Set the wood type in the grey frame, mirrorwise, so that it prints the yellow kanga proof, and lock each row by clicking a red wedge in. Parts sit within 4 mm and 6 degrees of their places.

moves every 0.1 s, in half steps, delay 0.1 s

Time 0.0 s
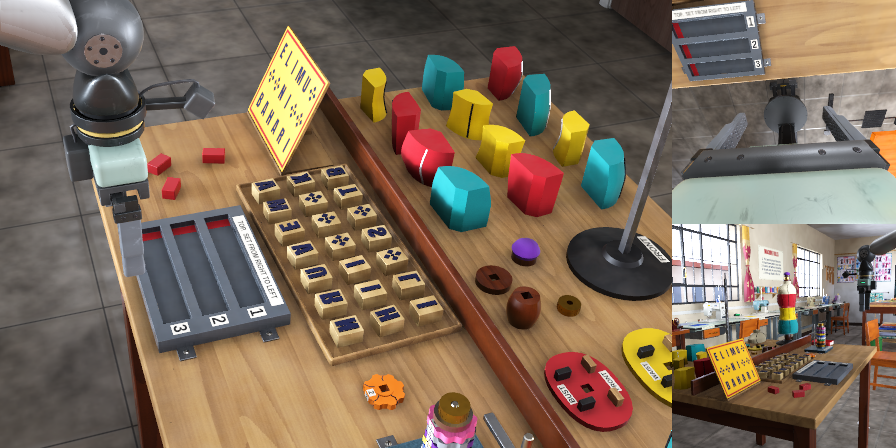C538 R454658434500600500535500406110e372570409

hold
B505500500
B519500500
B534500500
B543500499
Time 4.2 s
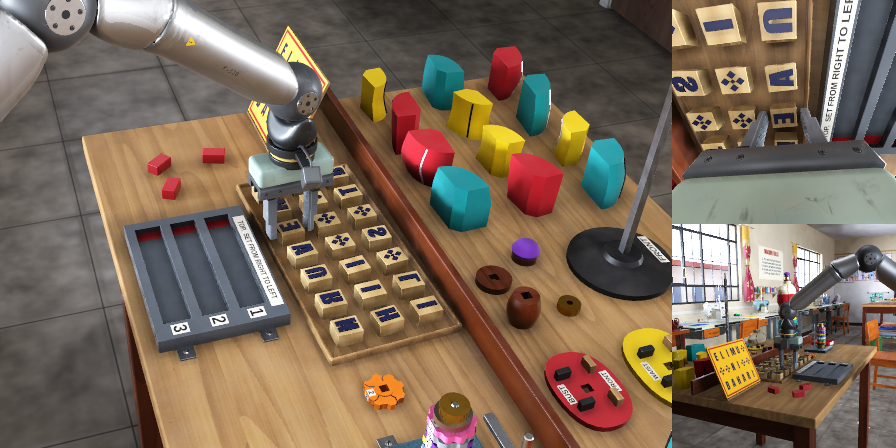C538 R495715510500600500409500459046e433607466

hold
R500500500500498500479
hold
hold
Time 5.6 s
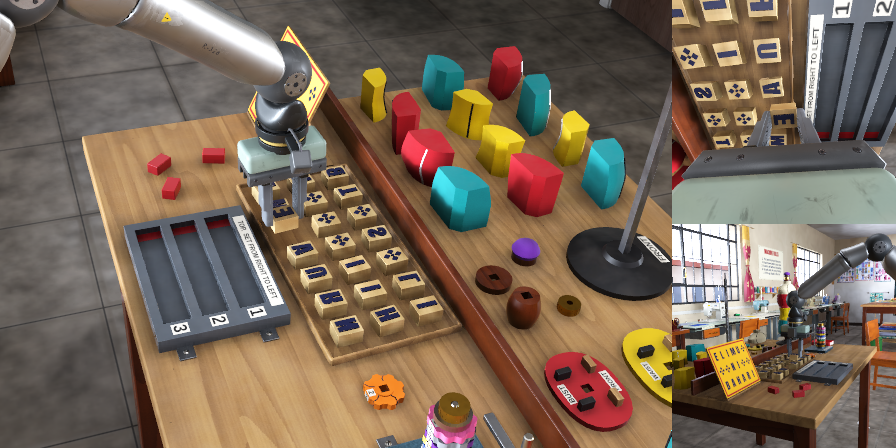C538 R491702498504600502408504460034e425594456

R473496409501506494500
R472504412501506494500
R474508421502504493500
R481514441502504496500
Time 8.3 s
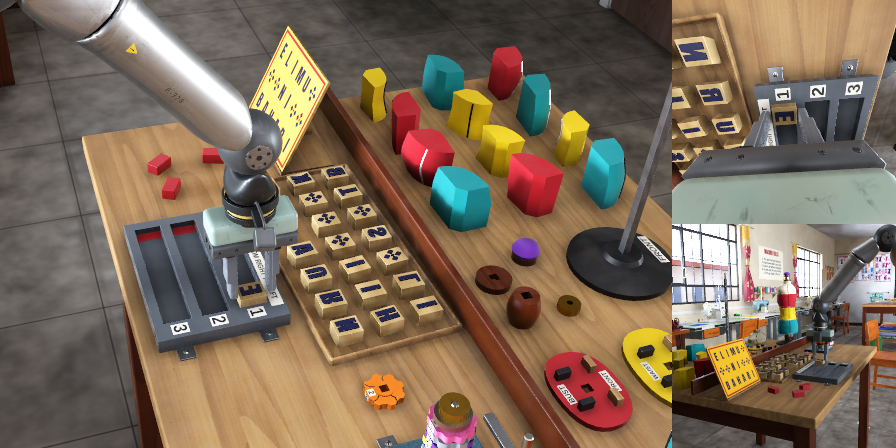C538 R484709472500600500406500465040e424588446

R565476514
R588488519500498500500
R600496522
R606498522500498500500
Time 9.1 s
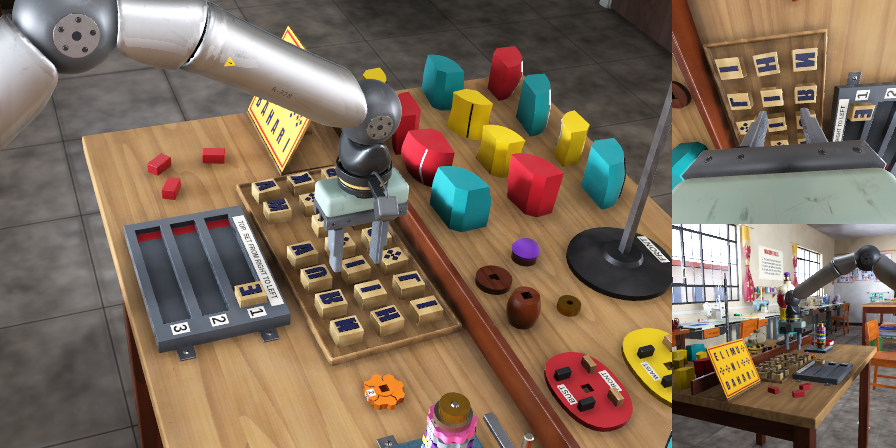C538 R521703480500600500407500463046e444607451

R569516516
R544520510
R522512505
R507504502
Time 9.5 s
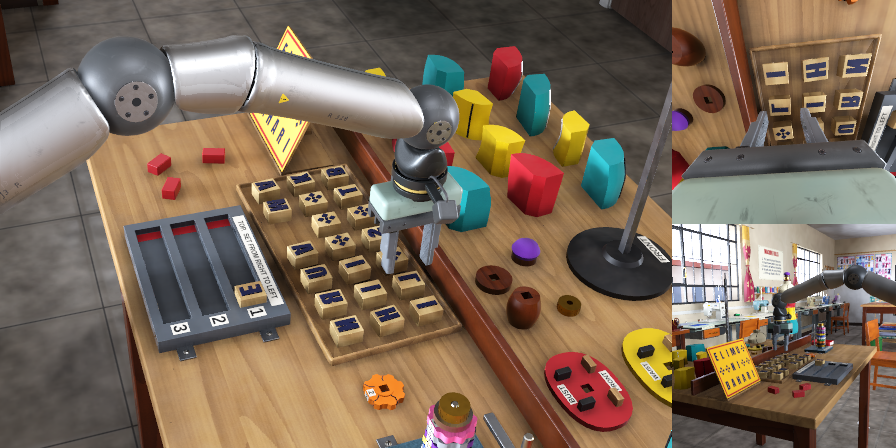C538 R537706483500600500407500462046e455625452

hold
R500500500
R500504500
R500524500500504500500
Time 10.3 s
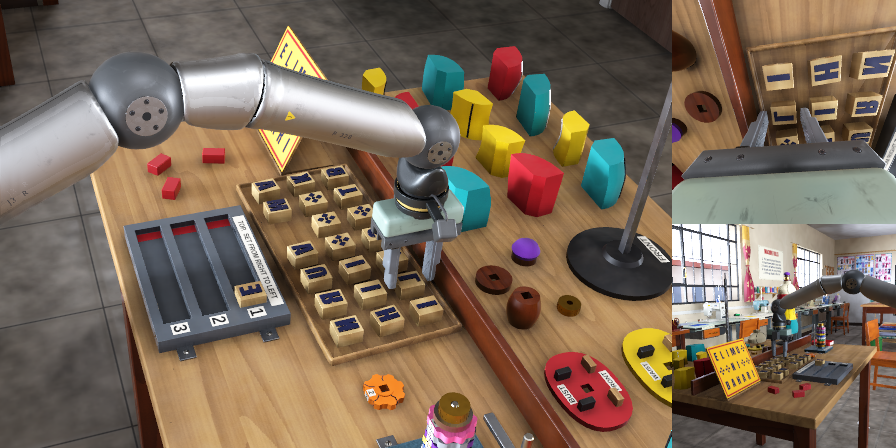C538 R537714484500600500406500465046e456628453

hold
hold
R500500500500500500479
hold
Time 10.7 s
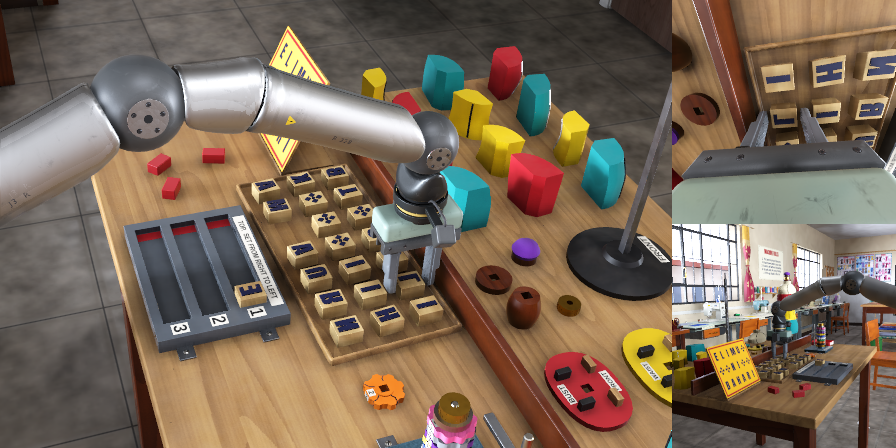C538 R537715484500600500406500465038e457628453

hold
hold
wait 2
R500476500
R497454500500498500500
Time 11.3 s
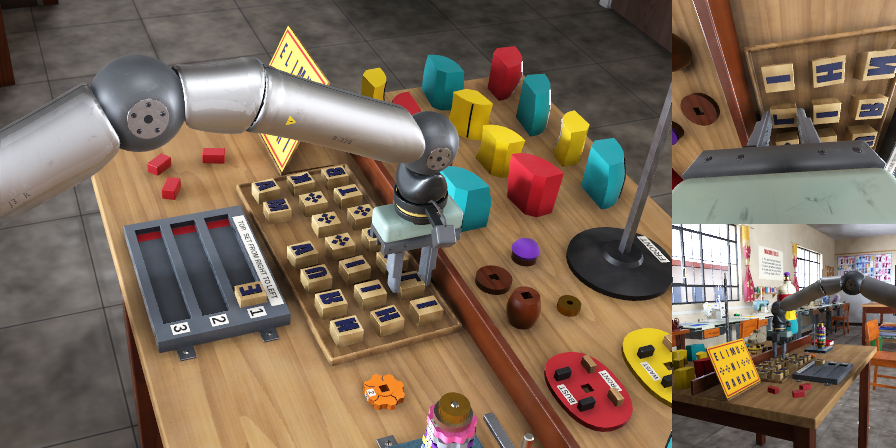C538 R537713484500600500406500465034e456627453

R489448499499486498500
R480454498499470498500
R466466499500446500500
R452480498500424500500
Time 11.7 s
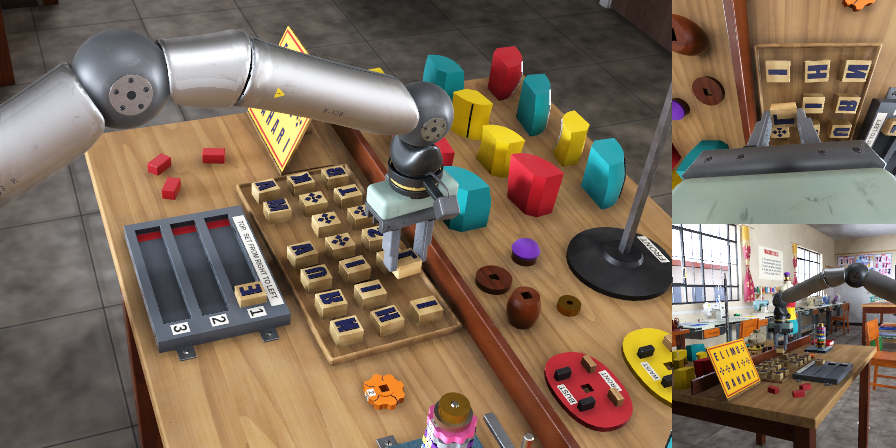C538 R533703483501600500418501443034e452618451

R443490497500410497500
R441496497499406496500e471440467
R441500497497404497500
R441500497497404497500
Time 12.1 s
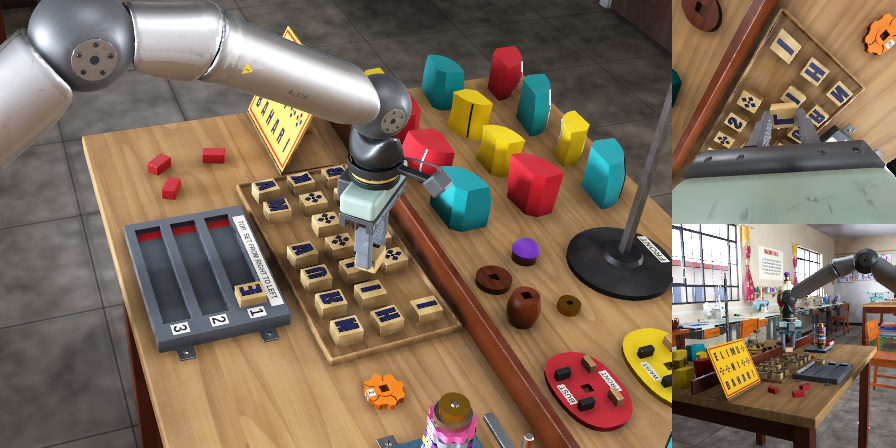C538 R521702483503600501466502406034e446607447

R441500497497404497500
R441500497496404495500
R441500497496404495500
R441500497495404497500
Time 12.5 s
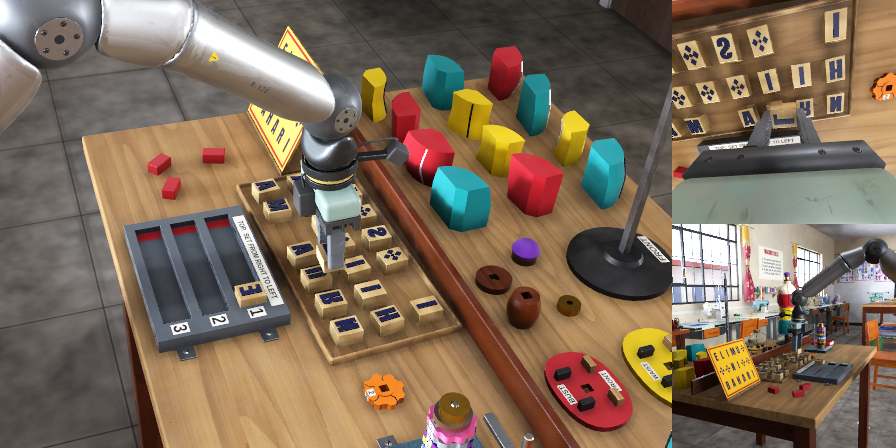C538 R508702482506600502539500408034e440597440

R441500497495406497500
R441500497493406495500
R441500497493404495500
R442500498493404495500
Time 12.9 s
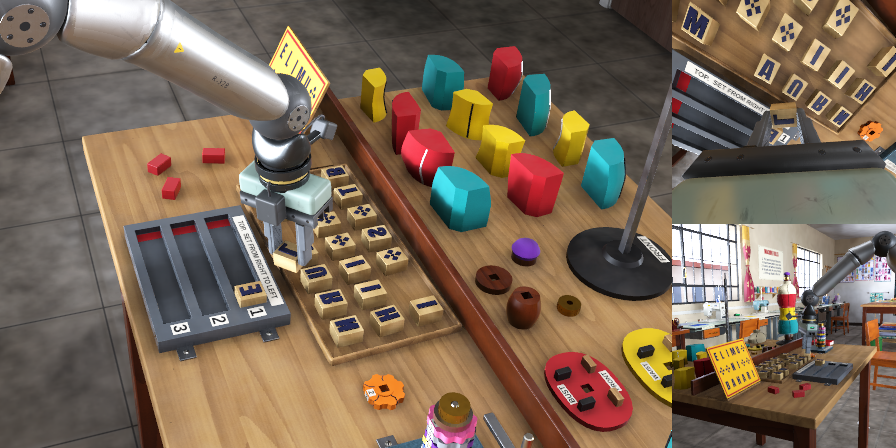C538 R495702481508600502591494459034e435591433

R446504497493412495500
R449508498493420495500
R462514497495440497500
R476516499496460498500
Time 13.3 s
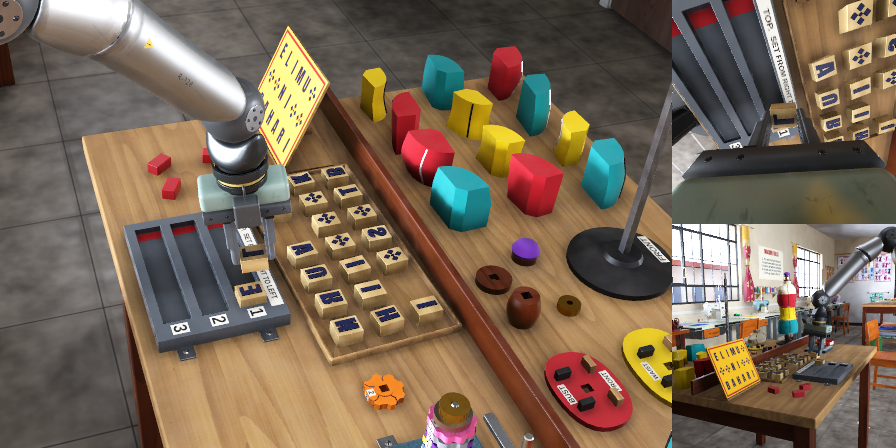C538 R482704481510599503596489526034e430586428

R488512502498480501500
hold
R500500500500500500500
hold
R500502500
R502516499
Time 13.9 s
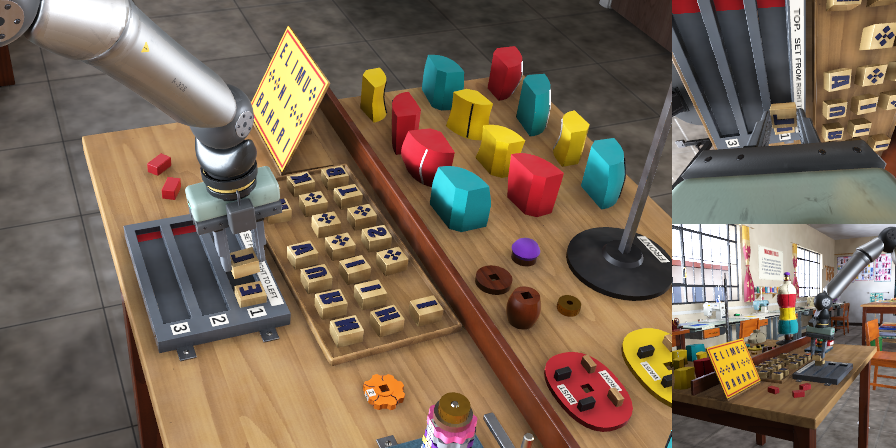C538 R481705481510599504593489535034e431587428

R502530499
R499528498
R496520495
R499514496498500510500
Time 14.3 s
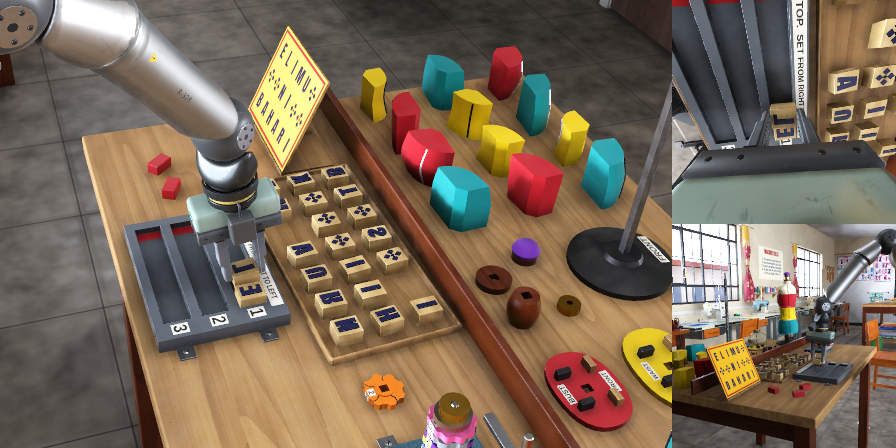C538 R481711481510599504593490535034e434589429

R502512496492500519500
R502512496494500515500
R502506499498500504510
R503502497500500500506
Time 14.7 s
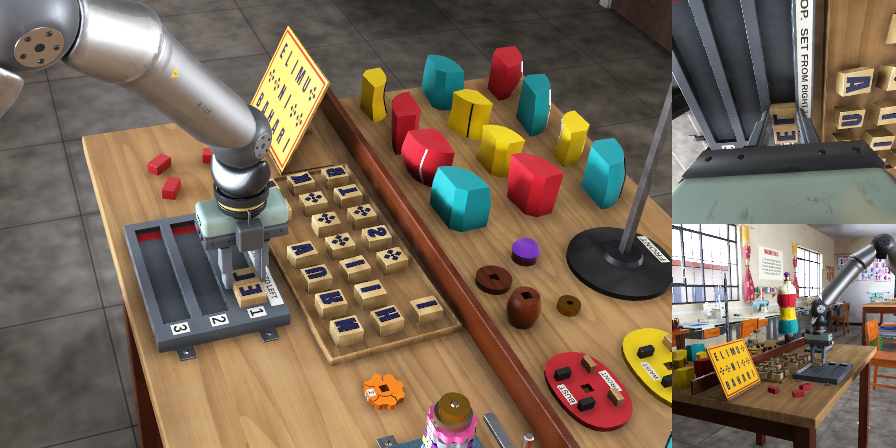C538 R481713480500600500594500535034e439593429

R502502499
hold
hold
hold
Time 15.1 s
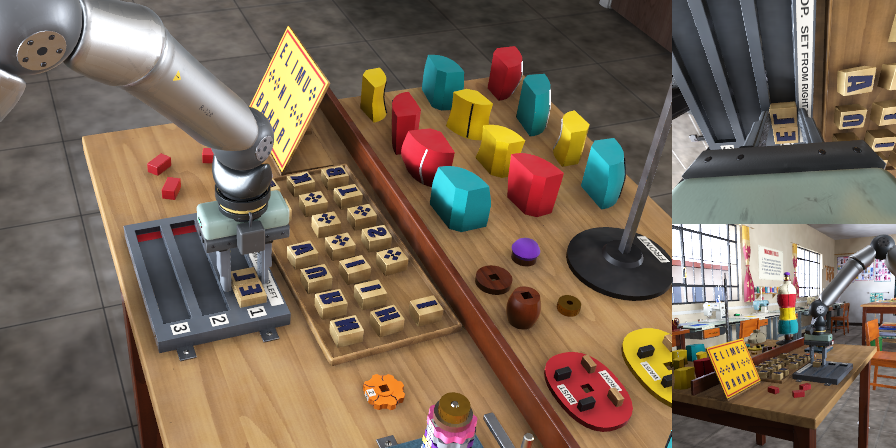C538 R481713480500600500594500535040e439593429

R500478500
R502458499
R515456496
R535464495500500500506
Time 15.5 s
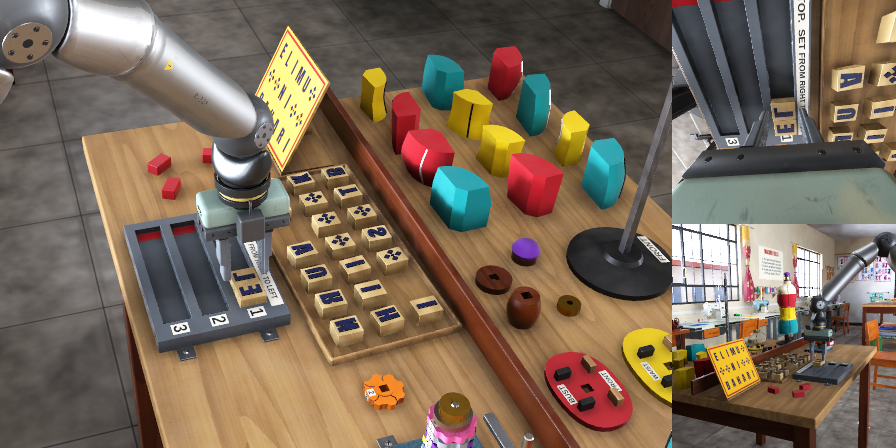C538 R482706479501600500594499535040e436590427

R561476492
R581488489500498500500
R595496487
R600498486500498500500
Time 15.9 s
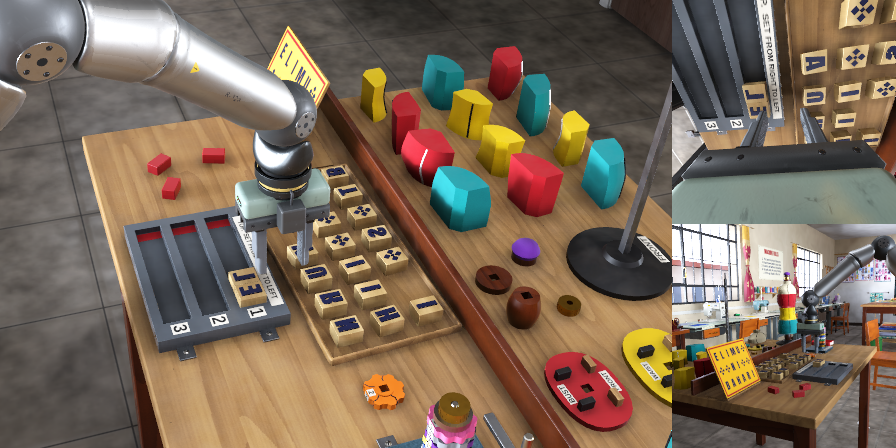C538 R499703477500600500593500536046e443595425

R601500485
R601500485500498500500
R601500488
R601500488
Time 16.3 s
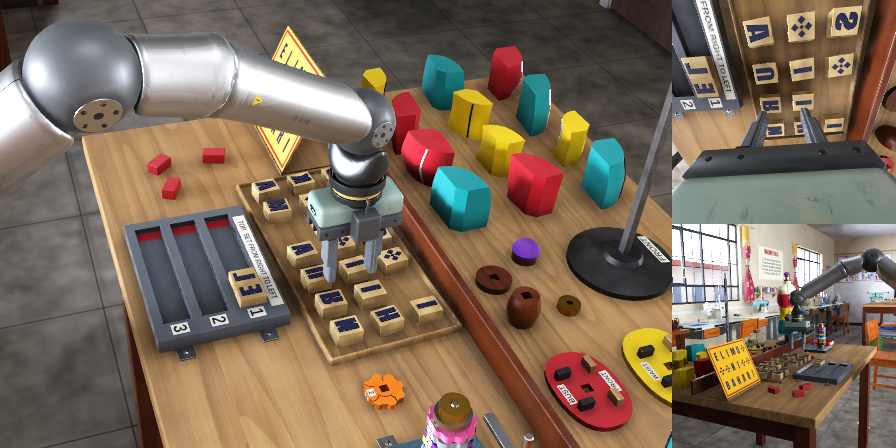C538 R522702474500600500593500537046e454608425

R595504487499498498500
R585510488
R565518491
R542520494
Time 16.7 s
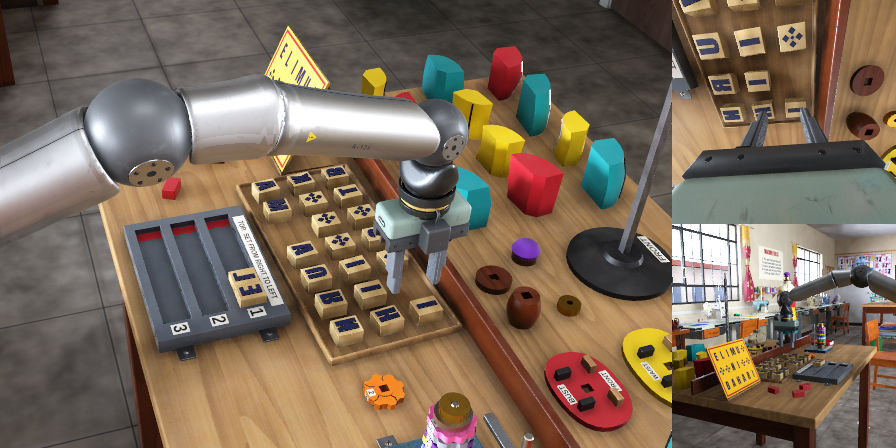C538 R540705471500600500592501538046e463624429

R522512498
hold
hold
hold
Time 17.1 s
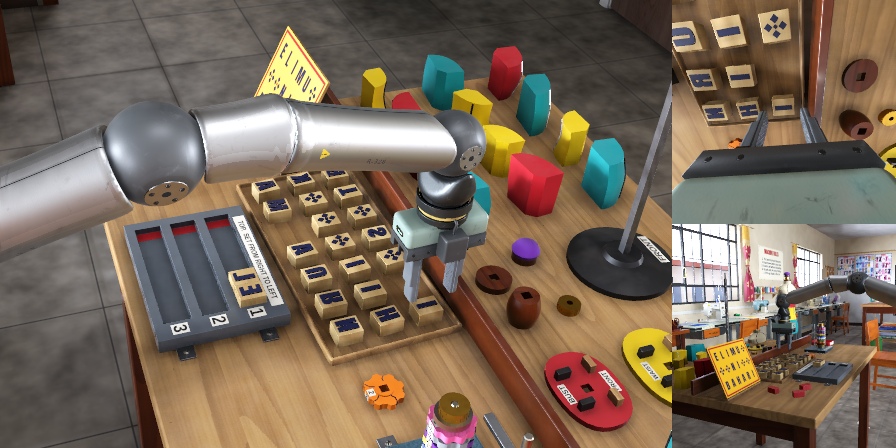C538 R543706471500600500592500538046e465628430

R498524501
R497546503
R498542504500502500500
R500524500
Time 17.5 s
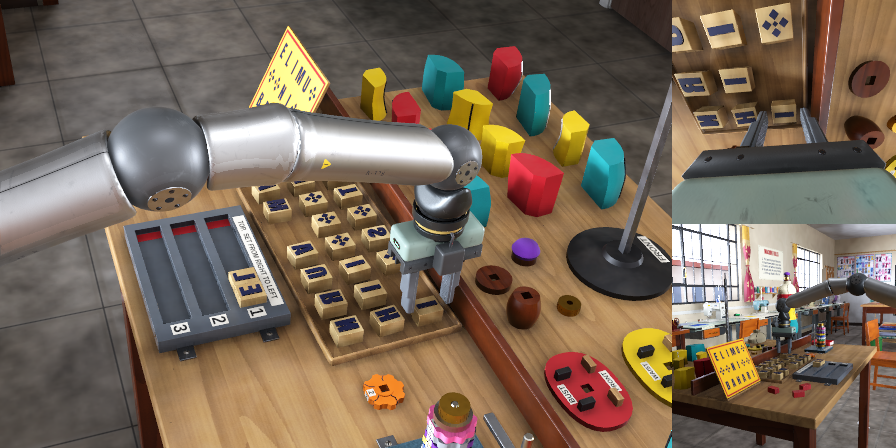C538 R542713471500600500593500537046e465630430

R500512500
hold
hold
R500500500500500500479
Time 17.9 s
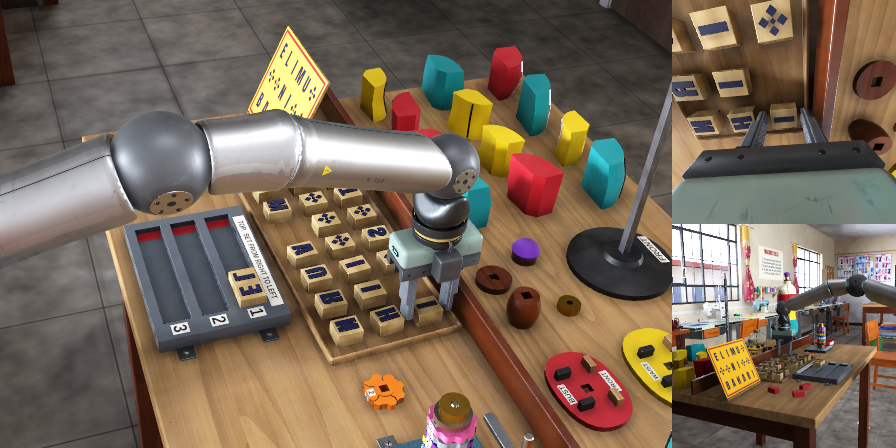C538 R542715471500600500593500537046e466631430

hold
hold
hold
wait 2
R500476500
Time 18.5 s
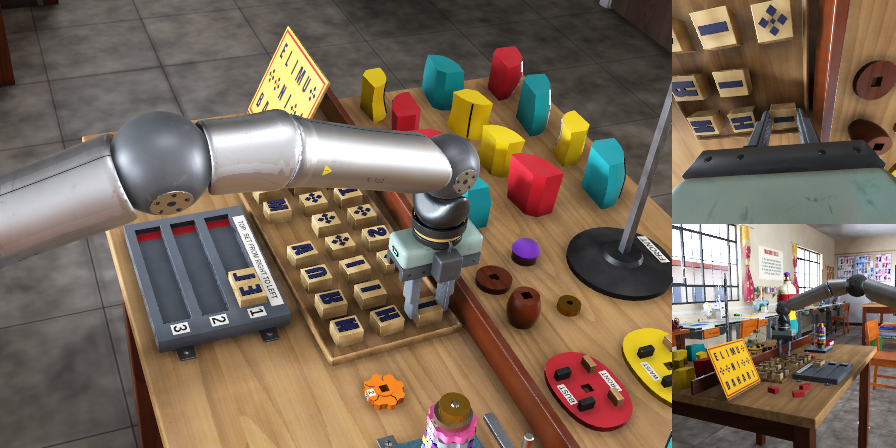C538 R542715471500600500593500537034e466631430

R497454500
R483446504502500499500e486460486
R466454509
R440466515500500497500
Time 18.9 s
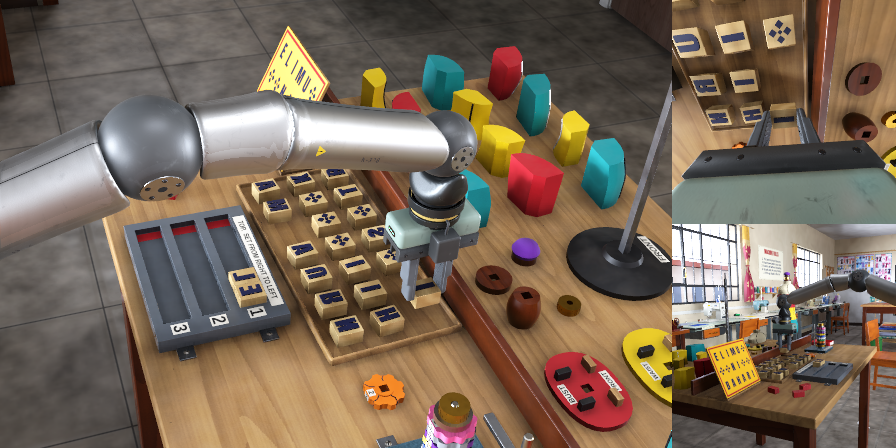C538 R539704472501600500593499537034e462622428

R415480522502500496500
R399490525502502496500
R395498526502502496500
R393500527
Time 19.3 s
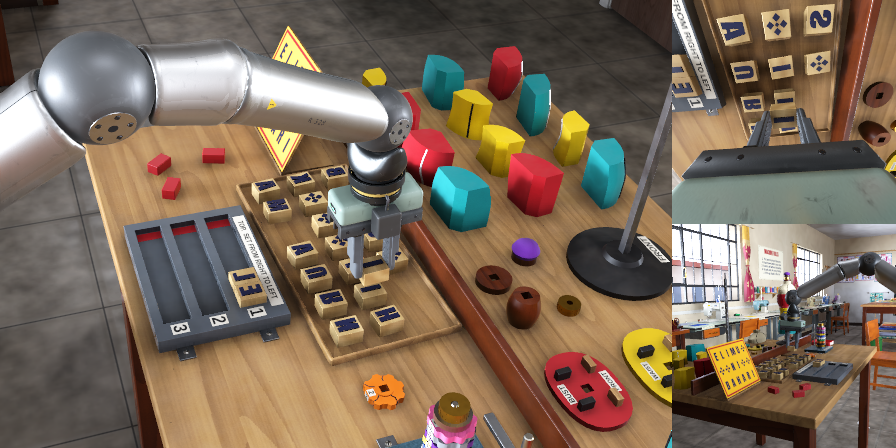C538 R518702478505600501593495536034e451604426

R395500526500500497500
R393500527502500496500
R395500526502502496500
R402504525
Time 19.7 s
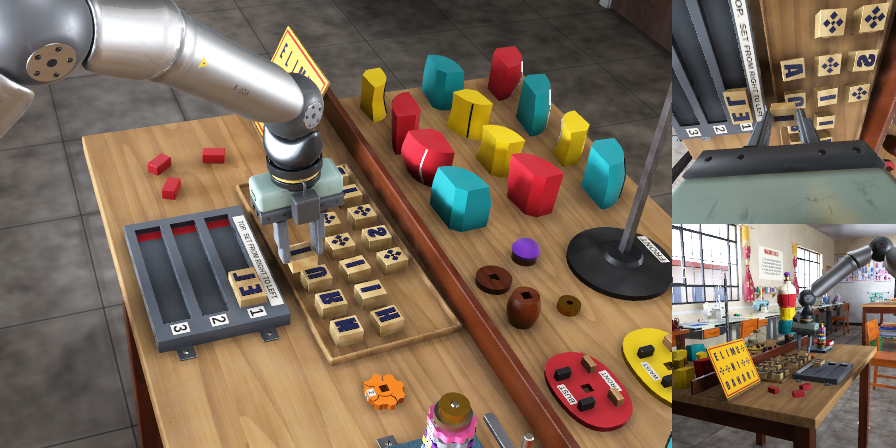C538 R494702483509600502593491535034e438592428

R412508525502500499500
R434514517503500497500
R456516510
R480512504500500500500
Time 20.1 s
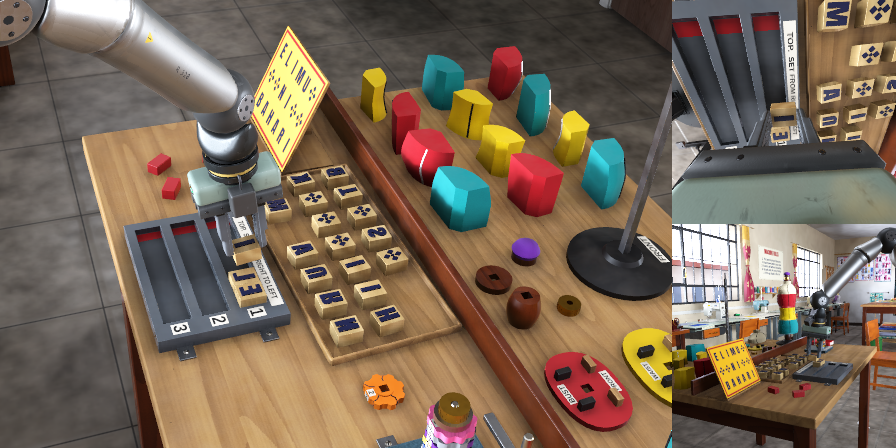C538 R479705488510599504593489535034e431587431

hold
hold
R501500502
R501502502
R500514500
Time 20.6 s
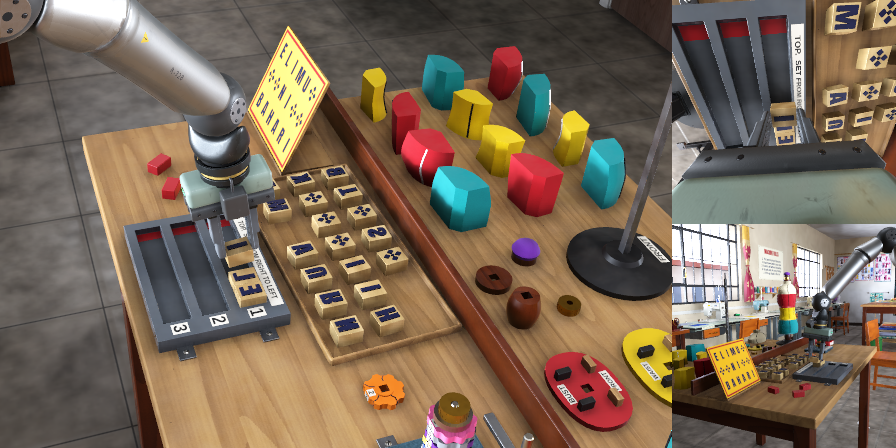C538 R478705488510599504593489535034e431587431

R500524500503500500500
R499524498
R496518495500500503500
R497514497496500511500
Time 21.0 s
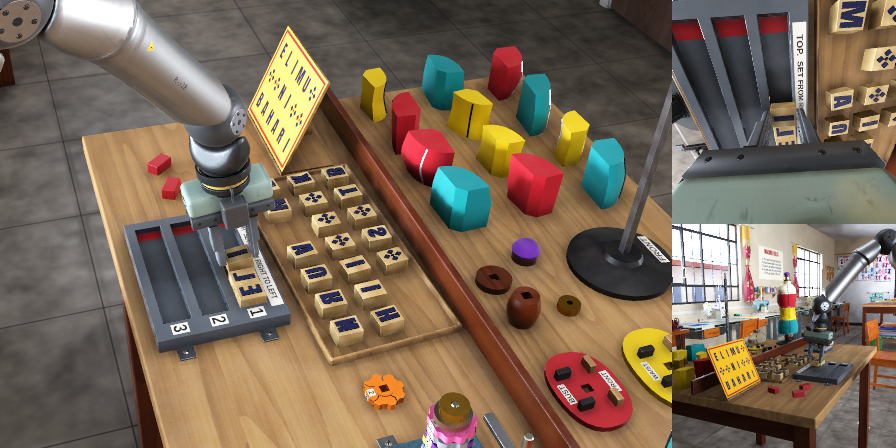C538 R478710487510599505593489535034e433589432

R503512497492500519500
R505510496494500515500
R502506496
R502502496
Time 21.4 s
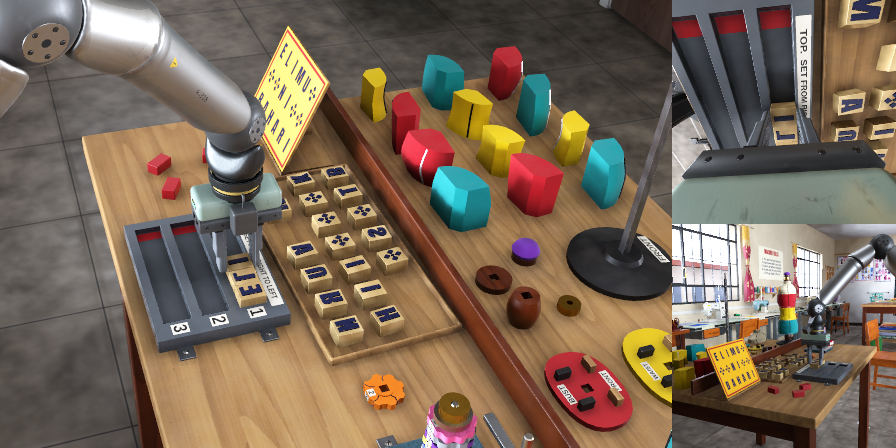C538 R478712487500600501594500535034e438593432

hold
hold
R502502496500500500510
R502502496500500500506
hold
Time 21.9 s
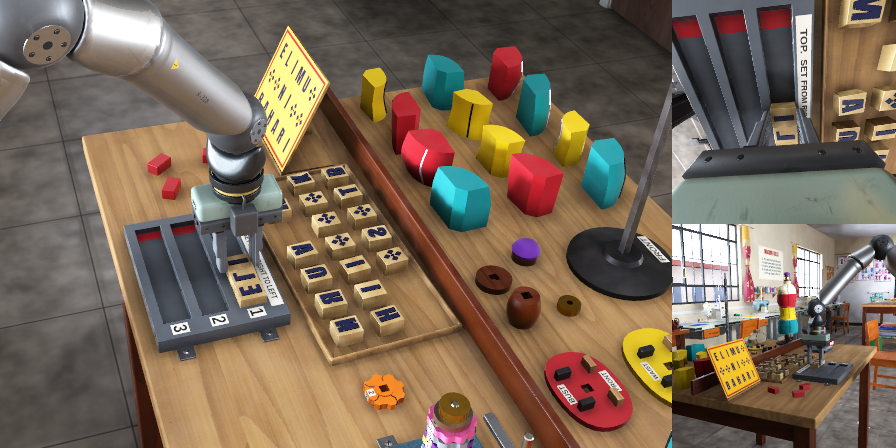C538 R478712487499600501594500535044e439593431

hold
hold
hold
R500476503
R499456506
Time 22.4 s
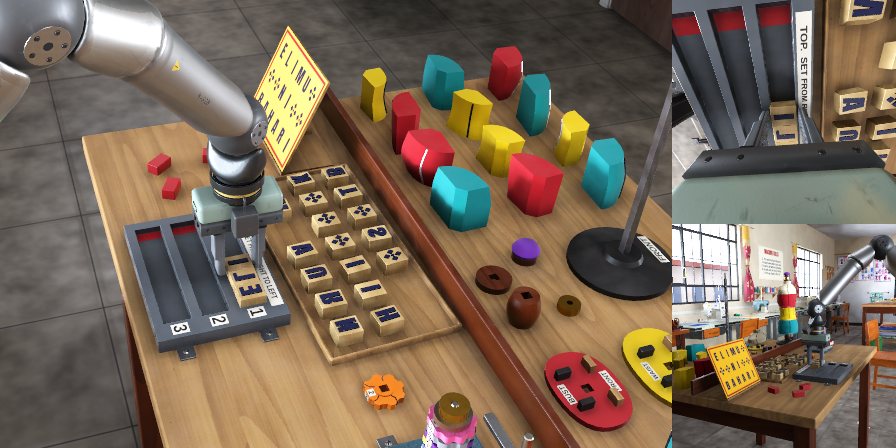C538 R478712487500600501594500535040e438592431

R503458516
R510472531500500500506
R518482555
R524490574
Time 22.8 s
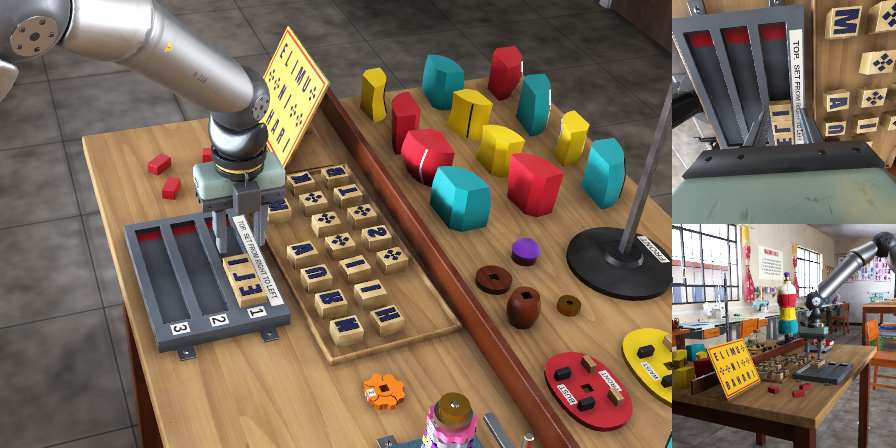C538 R480703492500600501594500535046e437592433

R526498587497502500500
R528500588
R528506585
R525510575502502499500
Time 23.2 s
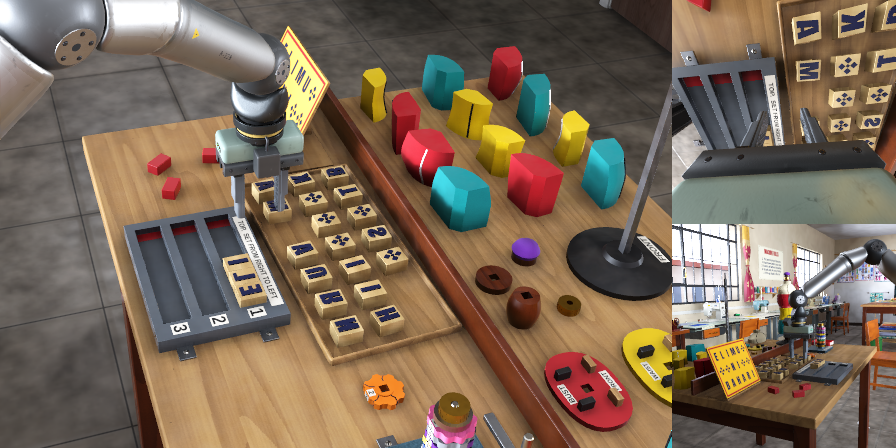C538 R486703511500600500594500534046e443603446

R518516557
R513520538
R507514518499500498500
hold
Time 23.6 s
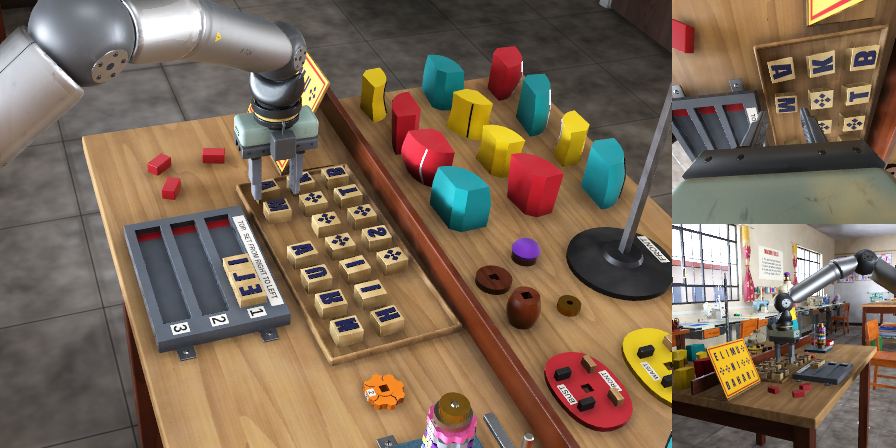C538 R490706522500600500594500533046e445610453

R500500500
hold
R500504500
R500524500
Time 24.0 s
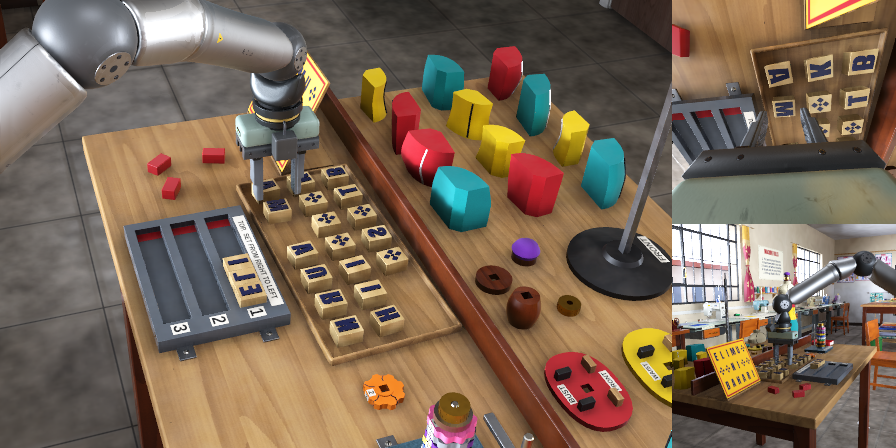C538 R490707522501600500594499533046e445610453

R502544499501500502500
R500540500e516522500
R500524500
R500510500
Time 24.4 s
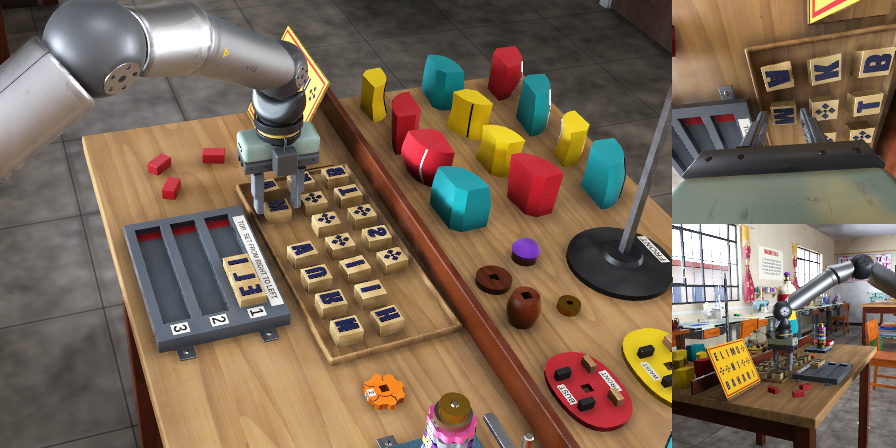C538 R490714522500600500594500533046e448614454

hold
hold
R500500500500500500479
hold
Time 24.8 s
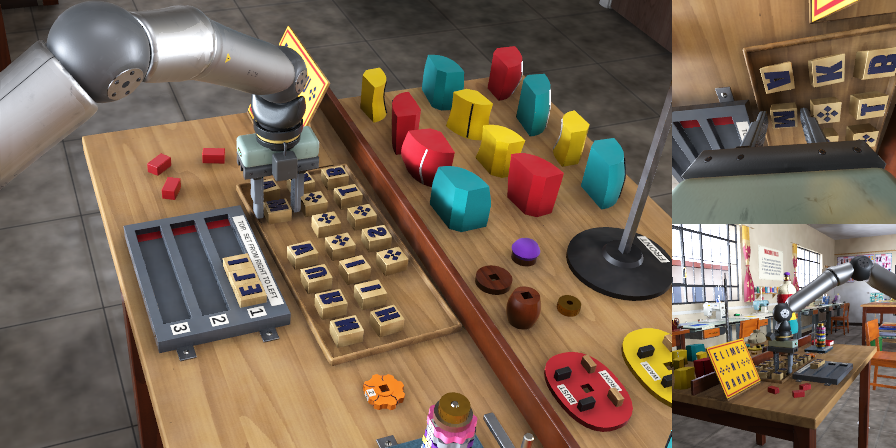C538 R490715522500600500594500533038e448614454

hold
hold
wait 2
R500476500
R499454498
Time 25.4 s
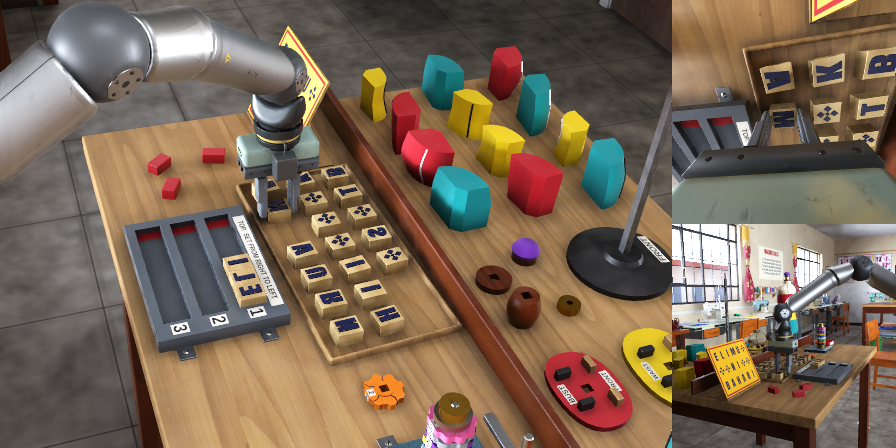C538 R490713522500600500594500533034e447613453

R493448485500500497500
R484454467
R469466440502498496500
R459480420504498492500
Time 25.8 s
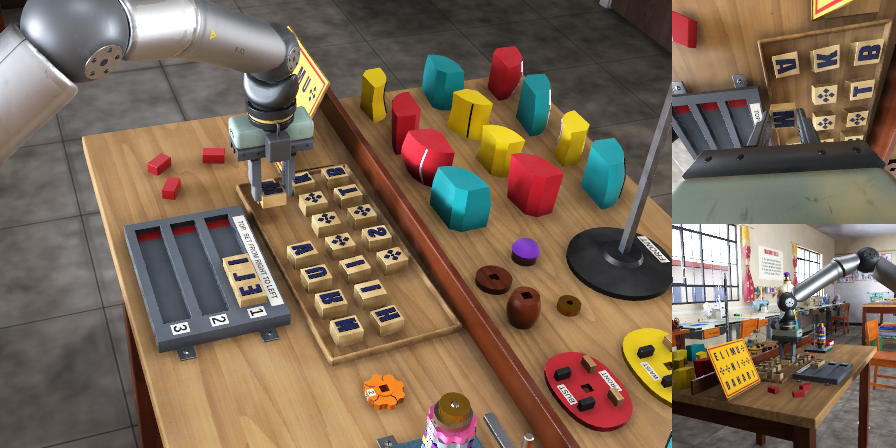C538 R486703515503600501594497534034e442602446

R455494413504498492500
R458504416502498493500
R467514434501500494500
R479518458502500496500
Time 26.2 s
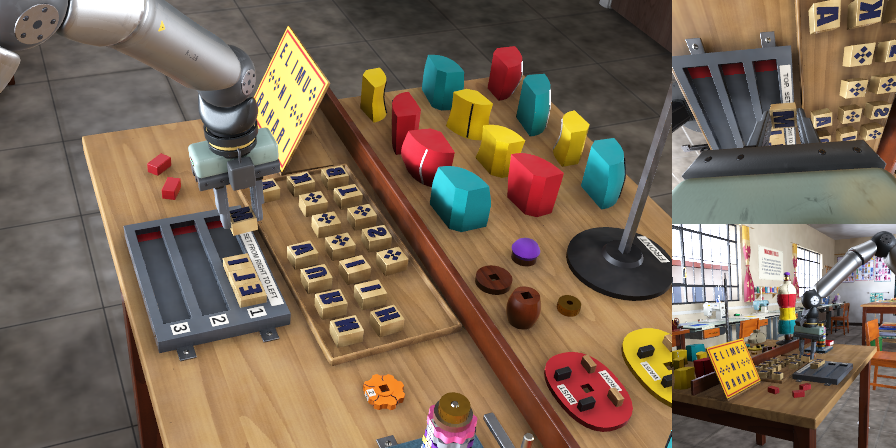C538 R477704497509600504593490535034e432590435

R489512480
hold
hold
hold
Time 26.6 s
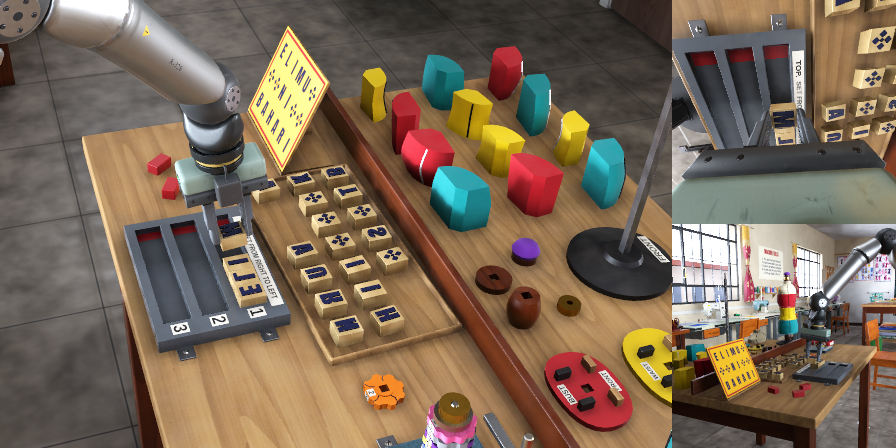C538 R475705495510599504593489535034e431589434

R501518502
R500534500
R499530498
R496518495498500501500
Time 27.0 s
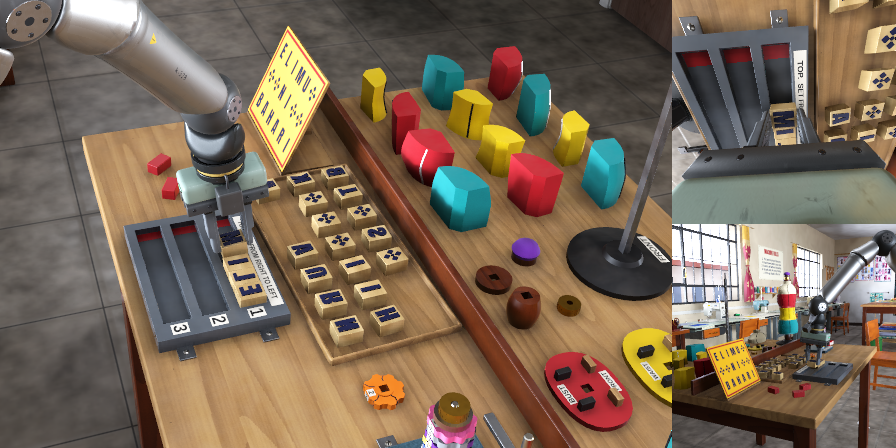C538 R475710495509599504593490535034e434591436

R499514496496500511500
R502514496492500519500
R503512495494500515500
R503506497498500504510
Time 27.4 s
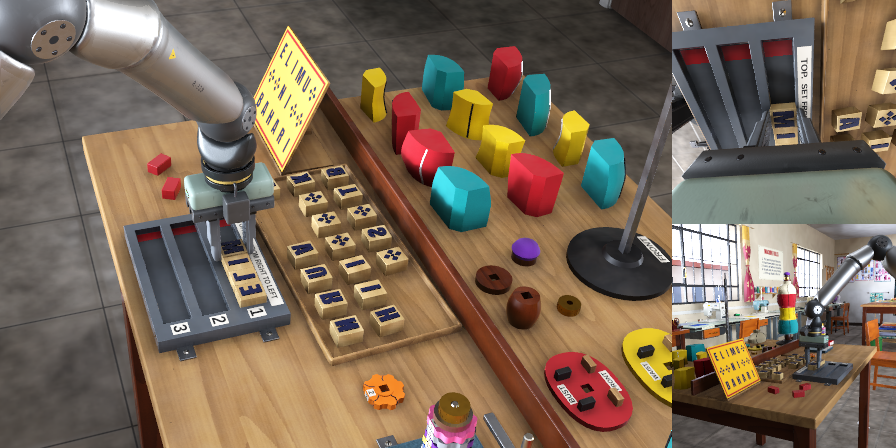C538 R476713494500600501594500535034e439595436

R503502497499500498506
hold
R500500500
hold
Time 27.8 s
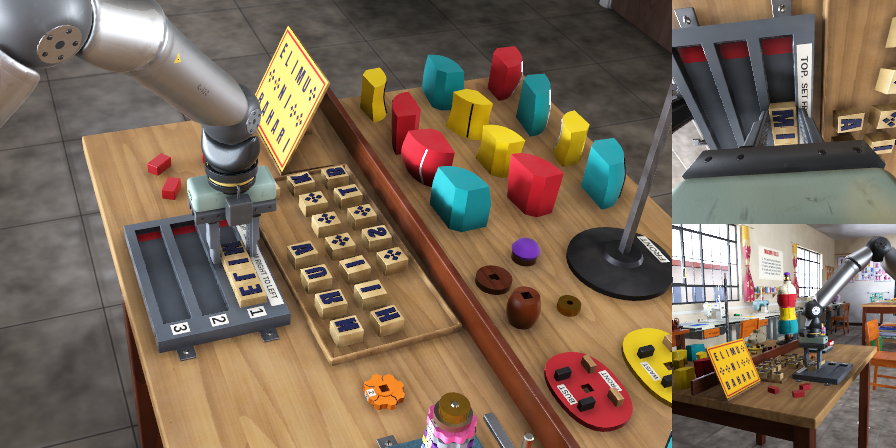C538 R476713494500600500594500535040e439595436

hold
R500478500
R503458500
R516456495
R535466489501498502506
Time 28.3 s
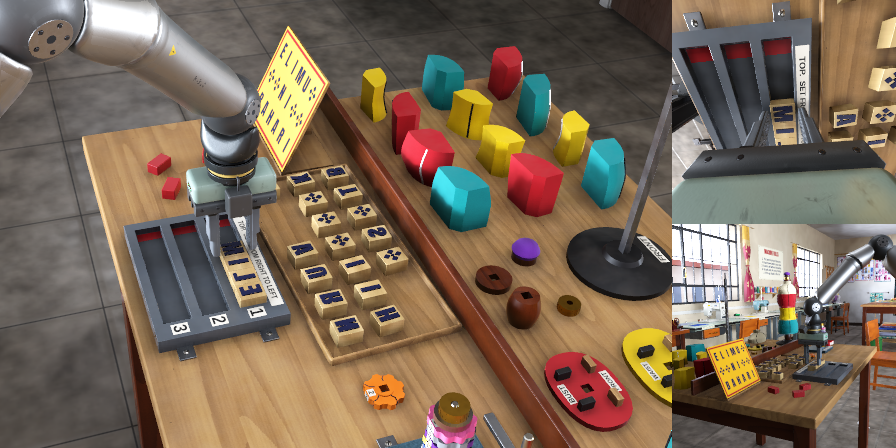C538 R477708494500600500594500535040e437593434

R563474482
R585486475500498500500
R594500473499496498500
R589508474
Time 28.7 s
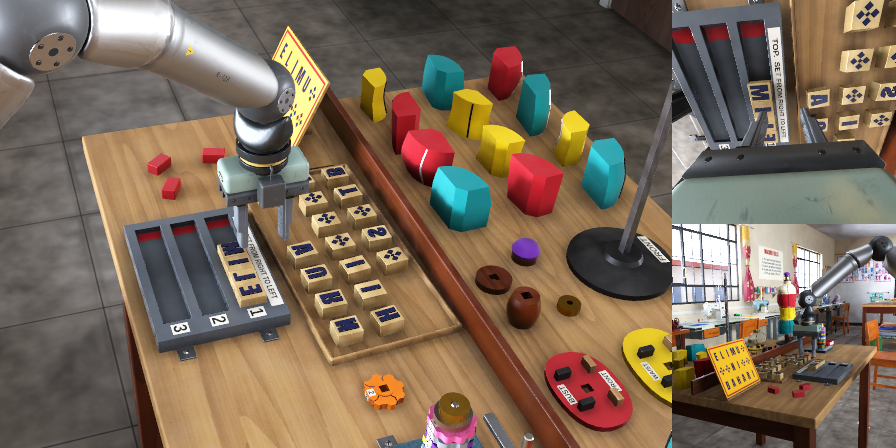C538 R489703490500600500593500536046e441595431

R569516480500498500500
R546522486500498500500
R523514494
R506504498
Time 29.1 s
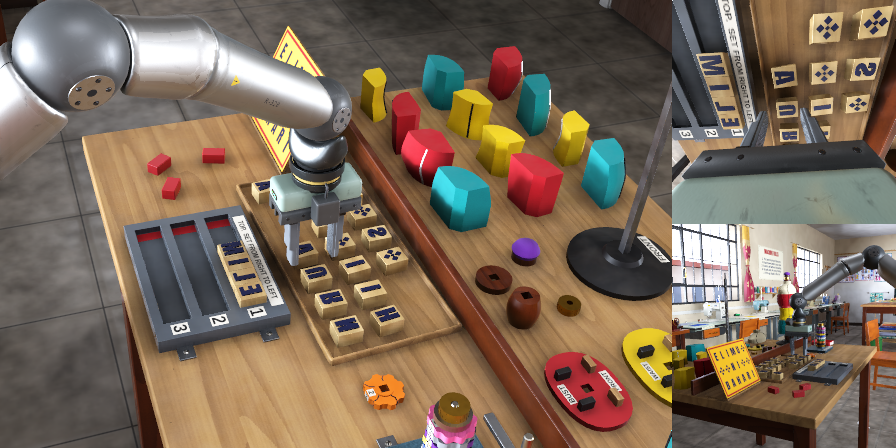C538 R505707485500600500592500538046e449603430

hold
hold
R498524501
R498544501
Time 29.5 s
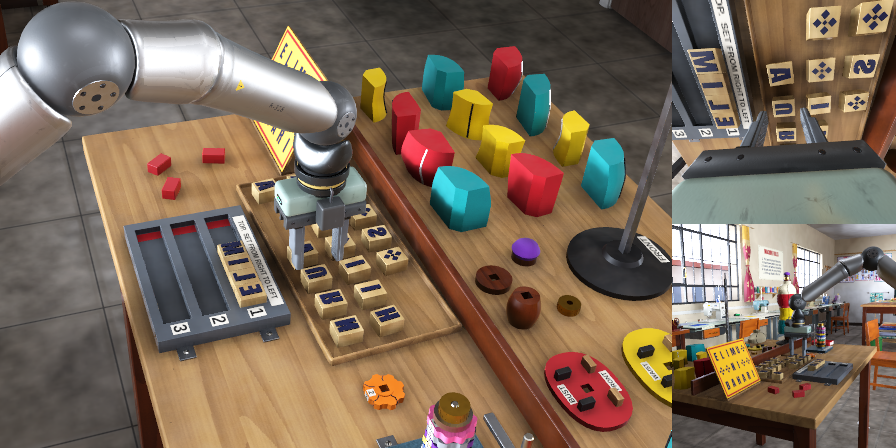C538 R505707485500600500592500538046e450604430

R498540501
R497524500
R500512500
hold
